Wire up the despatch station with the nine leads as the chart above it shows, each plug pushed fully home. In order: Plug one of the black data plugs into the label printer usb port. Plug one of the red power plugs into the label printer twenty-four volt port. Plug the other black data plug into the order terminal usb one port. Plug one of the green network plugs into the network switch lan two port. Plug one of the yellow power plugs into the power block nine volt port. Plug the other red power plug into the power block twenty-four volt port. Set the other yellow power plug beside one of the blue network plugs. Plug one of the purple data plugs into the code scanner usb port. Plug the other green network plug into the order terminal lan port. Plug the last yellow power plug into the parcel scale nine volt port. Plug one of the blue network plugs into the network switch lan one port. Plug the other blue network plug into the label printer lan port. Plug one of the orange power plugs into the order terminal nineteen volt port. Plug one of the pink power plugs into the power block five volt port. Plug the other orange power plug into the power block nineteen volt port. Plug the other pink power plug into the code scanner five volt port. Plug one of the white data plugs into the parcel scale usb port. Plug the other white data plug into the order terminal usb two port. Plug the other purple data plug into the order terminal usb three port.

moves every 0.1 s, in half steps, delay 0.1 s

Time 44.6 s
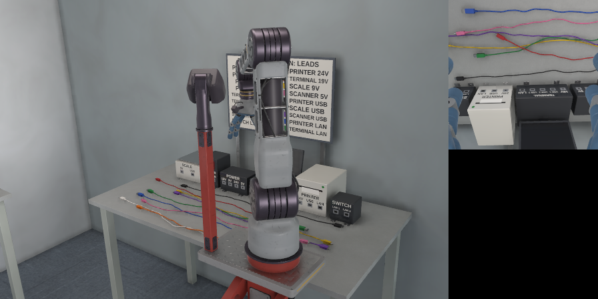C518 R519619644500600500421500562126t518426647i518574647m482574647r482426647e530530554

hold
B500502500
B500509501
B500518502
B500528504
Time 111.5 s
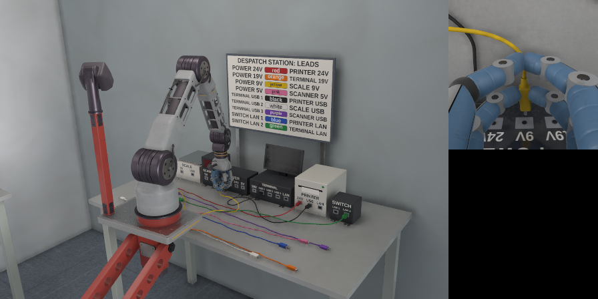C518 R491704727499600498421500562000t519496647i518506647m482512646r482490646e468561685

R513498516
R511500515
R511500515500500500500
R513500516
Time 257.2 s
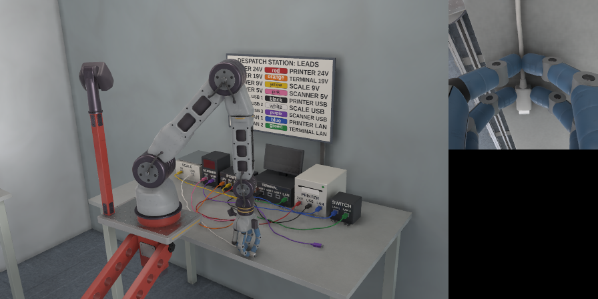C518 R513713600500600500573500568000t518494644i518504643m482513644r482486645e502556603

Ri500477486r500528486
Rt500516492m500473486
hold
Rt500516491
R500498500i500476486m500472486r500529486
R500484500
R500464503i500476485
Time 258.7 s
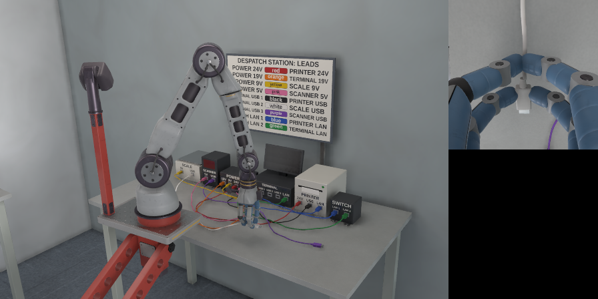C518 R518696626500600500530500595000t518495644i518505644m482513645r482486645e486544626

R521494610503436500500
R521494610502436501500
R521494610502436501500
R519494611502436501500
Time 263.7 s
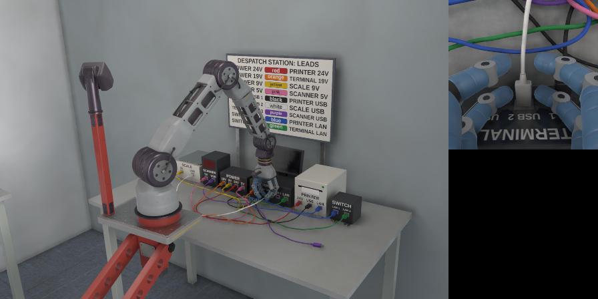C518 R538704698501600499421501562021t518481646i518519646m482520647r482480647e495563666

R498498499t500498501i500502501m500502500r500499500
R498482496t500494500i500506500m500505499r500495499
R492464487t500491500i500509500m500508500r500492500
R477450459500504500500t500491500i500509500m500509500r500491500
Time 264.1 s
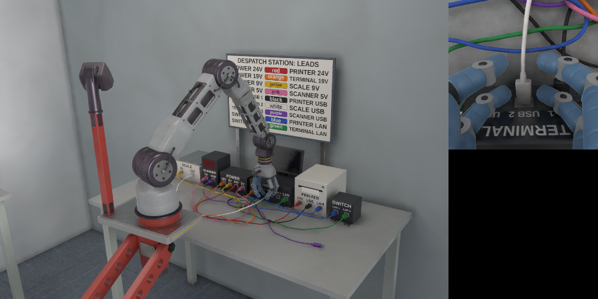C518 R538700697501600500421501562032t518475647i518524647m482524646r482476647e493560664

R468448431500512500500i500506500m500506500
R487464410500532500500
R515486403500550500500
R531498397499562502500
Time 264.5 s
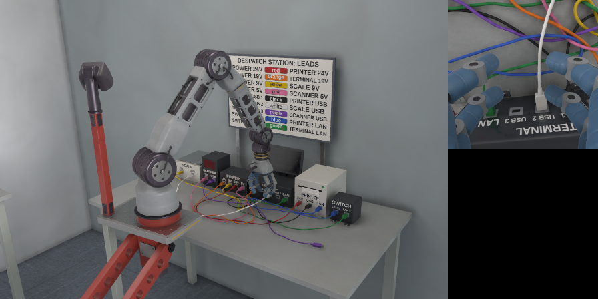C518 R535692679501600500436501577044t518470647i518530647m482530646r482470647e489552652

R535498398500564500500
R539500400500564500500
R537500402500564500500
R537502402497564500500
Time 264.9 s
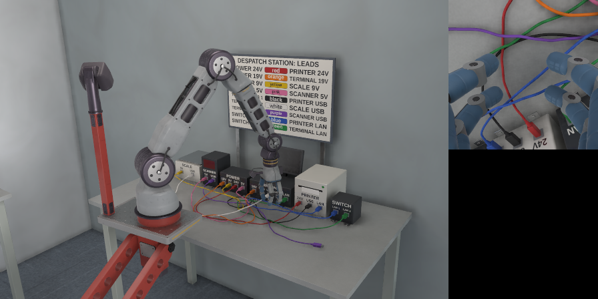C518 R543692658500600500479500598044t518470647i518530647m482530646r482470647e493551641

R536502400497564500500
R539506396500562500500
R541512389500560500500
R541524389498552499500
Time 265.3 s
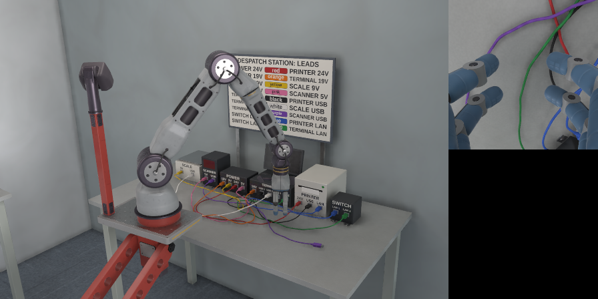C518 R551694636500600500524500597044t518470647i518530647m482530646r482470647e499552628

R536532396498540499500
R528528422498526499500
R518520449498516499500
R511510478
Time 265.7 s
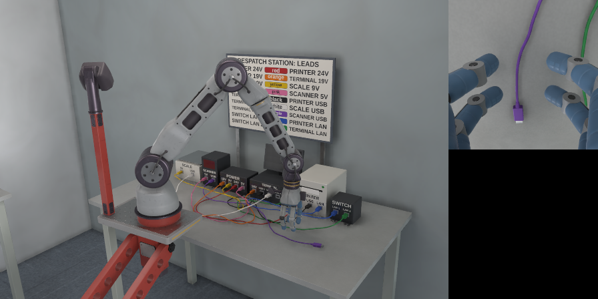C518 R557699619500600500545500589044t518470647i518530647m482530646r482470647e505557619

R503504492500502500500
hold
hold
R513504495500498500500t500502500i500498500m500499500r500502500
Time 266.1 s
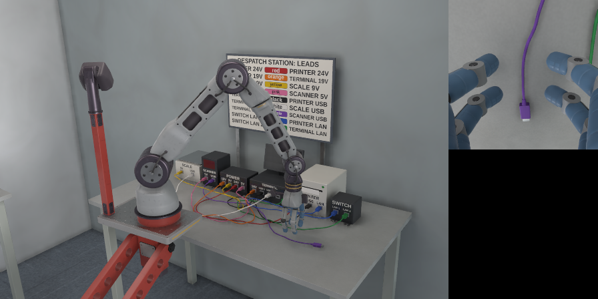C518 R557700618500600500546500589044t518470647i518530647m482530646r482470647e505558619

R530510485500496500500t500505500i500495500m500495500r500505500
R554522472500494500500t500505500i500495500r500505500
R567532464500492500500t500505500i500495500m500495500r500505500
R559540468500494500500t500505500i500495500m500495500r500505500
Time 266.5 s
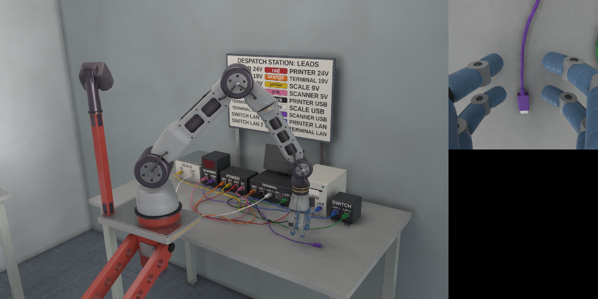C518 R565703613500600500543500590034t518475647i518525647m482526646r482475647e509561617

R537544479498496499500t500502499i500496499m500497499r500504499
R517540490t500510497i500485495m500485496r500515495
R507530497t500501500i500499500m500498500r500501500
R503514500t500506499i500491498m500492498r500509498
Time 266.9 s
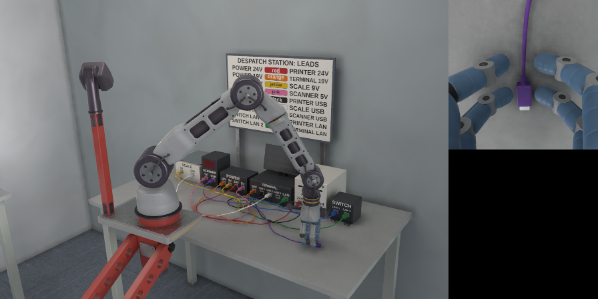C518 R572712609500600500540500592016t518483645i518515644m482516645r482485644e518572614

R500506500t500496501i500506502m500506502r500494502
Rt500497501m500505502
Rr500494502
Rt500500501i500500501m500501501r500500501
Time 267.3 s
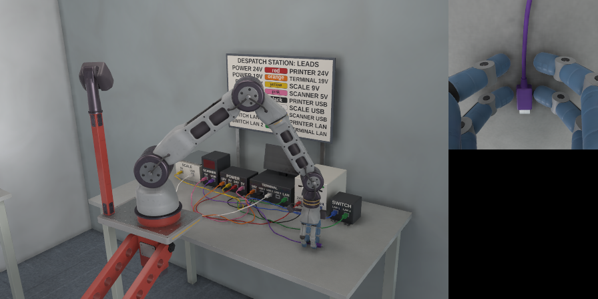C518 R572712609500600499540500592022t518480646i518519646m482519646r482481646e518572614

Rt500504501i500497501m500496501r500504501
R499504502t500505500r500505500
Rt500506500i500495500m500495500r500506500
Rt500506500i500495500m500494500r500506500
Rt500505500i500495500m500497500r500501500
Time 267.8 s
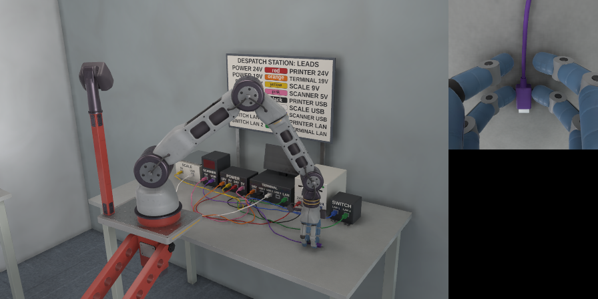C518 R572712610501600499540500592014t518486647i518516647m482516647r482485647e518572614

Rt500501500i500498500m500498500r500502500
Rt500507496i500489495m500486494r500514494
Rt500515492i500478489m500475488r500526488
Rt500520489i500473484m500467482r500533481
